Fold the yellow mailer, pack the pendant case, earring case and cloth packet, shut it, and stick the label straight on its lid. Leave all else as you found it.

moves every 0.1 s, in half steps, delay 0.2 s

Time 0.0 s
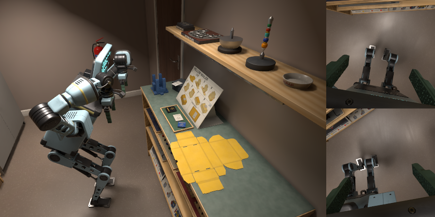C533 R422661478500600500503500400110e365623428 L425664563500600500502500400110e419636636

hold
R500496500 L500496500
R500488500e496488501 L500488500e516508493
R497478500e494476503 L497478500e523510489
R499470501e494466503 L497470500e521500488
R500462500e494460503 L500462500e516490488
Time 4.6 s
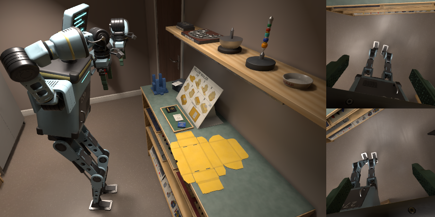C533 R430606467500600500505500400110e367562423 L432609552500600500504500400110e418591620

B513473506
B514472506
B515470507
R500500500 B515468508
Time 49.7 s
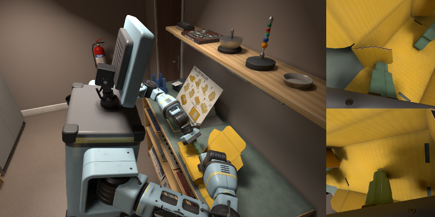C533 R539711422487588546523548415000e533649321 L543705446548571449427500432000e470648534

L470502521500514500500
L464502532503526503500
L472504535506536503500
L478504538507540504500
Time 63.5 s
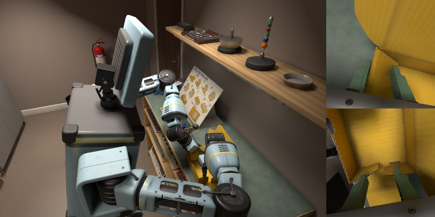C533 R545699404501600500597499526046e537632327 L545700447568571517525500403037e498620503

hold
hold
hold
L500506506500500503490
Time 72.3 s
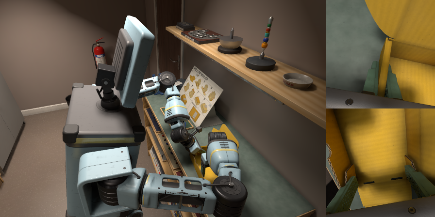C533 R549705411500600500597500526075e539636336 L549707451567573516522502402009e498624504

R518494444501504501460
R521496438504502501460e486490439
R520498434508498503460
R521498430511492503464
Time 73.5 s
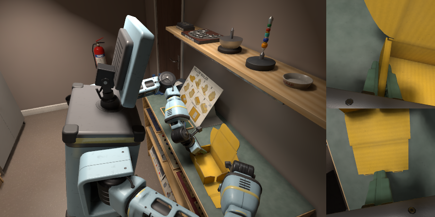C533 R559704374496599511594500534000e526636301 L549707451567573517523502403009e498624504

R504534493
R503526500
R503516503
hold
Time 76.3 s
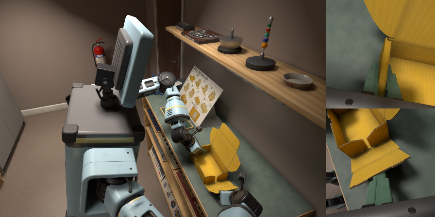C533 R559698382491574567599516496000e516639289 L549707452566573518524502403009e498624504

R491496522484552538500e511482509
R493498521482554534500e511482509
R497494523484558529500e511478512
R497494523484560527500
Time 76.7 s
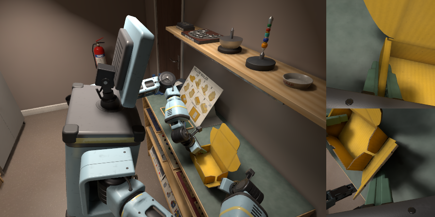C533 R557697386490577562585539464000e518637291 L549707452566573518524502403009e498624504

R498496524484560527500
R500494523484560527500
R500494520484556524500
R501496513490534515500
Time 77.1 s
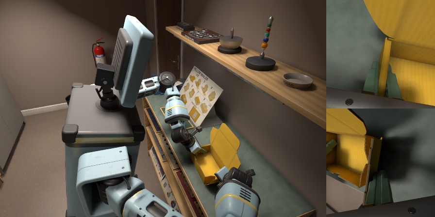C533 R555695392501585553546547424000e522631295 L549707452566573518524502403009e498624504

R504500504497512506500
hold
R503502500
R503502503497500497536
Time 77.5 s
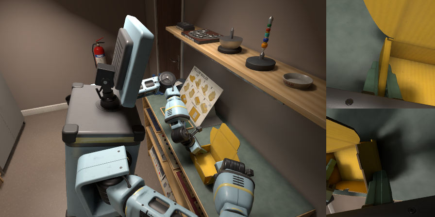C533 R555694394504588547524545414000e524629298 L549707452566573518524502403009e498624504

R507500510481504483500
R511498520464510468500e537462559
R515494527460512461500e544458580
R516492529461512460500e542466587
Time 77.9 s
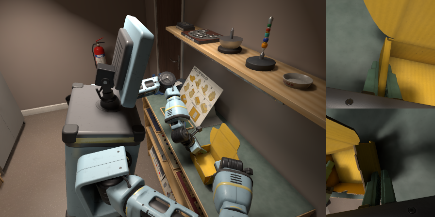C533 R555693395513591538526534410019e528625304 L549707452566573518524502403009e498624504

R515494527471510464500e534478581
R512500530482506467500
R514508534493504470500
R513518537502502473500
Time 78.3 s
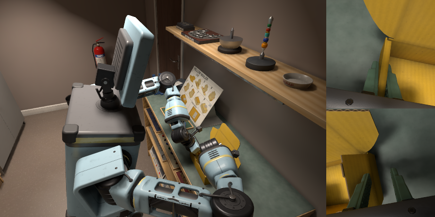C533 R558692401541590514524504403035e535620320 L549707452566573518524502403009e498624504

R515524533506500475500
R515530524508500473500
R514534514506500477500
R511536509505500485500
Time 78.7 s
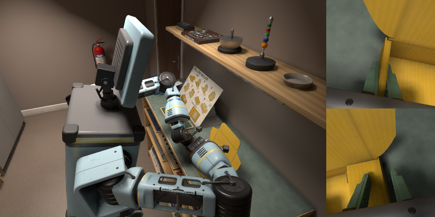C533 R560695408559579514524500403036e538625328 L549707452566573519525502403009e498624504

R508538503502500490500e503524511
R507538499500500494500e501520510
R506536497e501520507
R504534496
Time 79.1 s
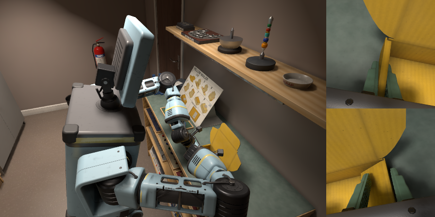C533 R561701410568572517524501403036e538631331 L549707452566573519525502403009e498624504

R503524497500500500500
hold
hold
hold
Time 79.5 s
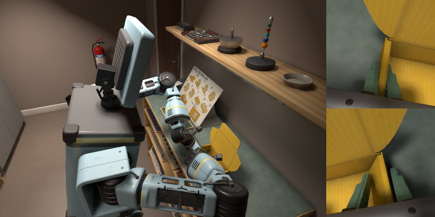C533 R561706410568571518524501403036e538634331 L549707452566573519525502403009e498624504

R504504496499500501464
R506504492
R506504492
R507504490
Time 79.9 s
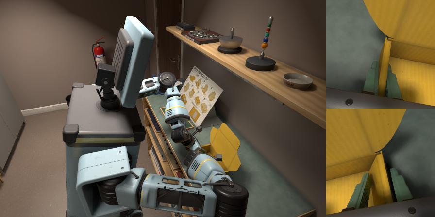C533 R561706409568571517524501403027e538634331 L549707452566573518524502403009e498624504

R506506492
R504508496
R506508494
R506510492
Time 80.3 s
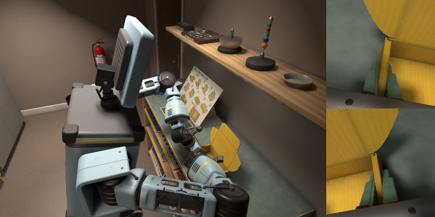C533 R562706407568571518525501403009e538633329 L549707452566572518524502403009e498624504

hold
R506510492499504501500
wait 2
R506512492499504501508
R506518492
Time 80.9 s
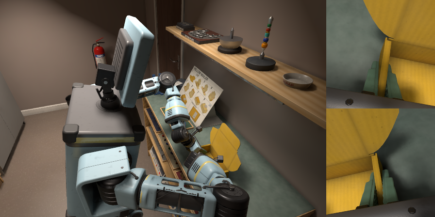C533 R562706407568571518525501403009e538633328 L549707452566572518524502403009e498624504

R506522492497504500508
R506526492496504501508
R506526492494504500500
R506524492492504500500
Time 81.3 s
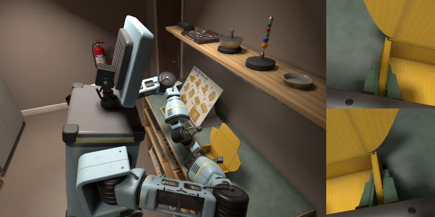C533 R562708407569571518525500403010e538635329 L549707452566572518524502403009e498624504

R506528492492504500500e503506517
R506530492493504498508
hold
R507528493
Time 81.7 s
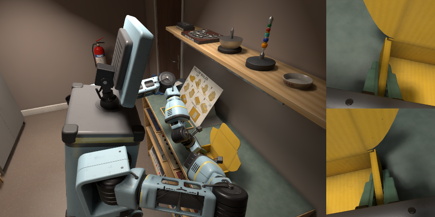C533 R562708407568572516525498403010e538634330 L550707452566572518524502403009e498624504

hold
hold
hold
hold
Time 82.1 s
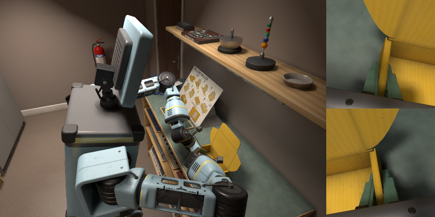C533 R561709407567572515525497403010e538634331 L550707452566572518524502403009e498624504

R507518493499504496500
R507510493501504496500
R507502493504504496500
R509496495506504494500
R509496495
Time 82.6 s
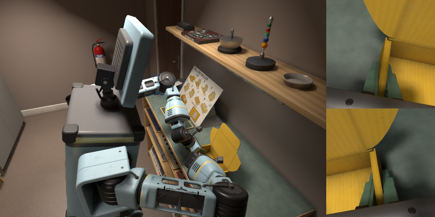C533 R561709407567573516525498403010e538634330 L550707452566572518524502403009e498624504

R509498495501502496500
hold
hold
R501486499497502506530
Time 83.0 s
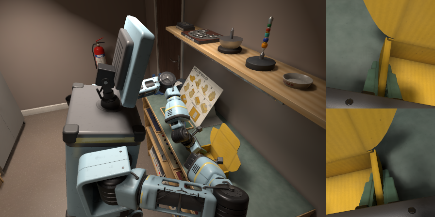C533 R561708407568571518525501403010e538635329 L550707452567572518523502403009e498624504

R496470501495502515500e501466501
R484456501494502531500e500446497
R479450498491500542500e497440491
R480452497491496542500
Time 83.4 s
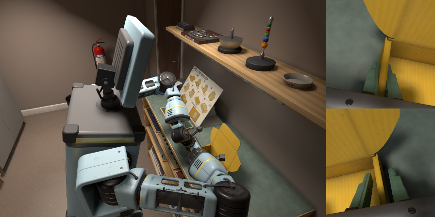C533 R560702407559580514523500403040e538628328 L550707452567572518523502403009e498624504

R486460494494492534500
R497472489498480518500
R510484482506466503500
R519490473510452493500
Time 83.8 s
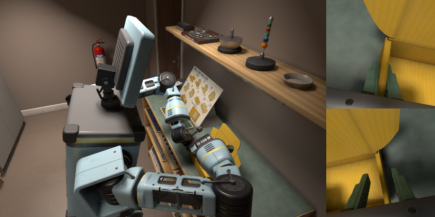C533 R557693405539591512528501404040e537620325 L550707452567572518523502403009e498624504

R523490469513442490500e463502413
R523490466514438489500e456502414
R522490468513438488500e456498426
R519492471512444489500e463496444
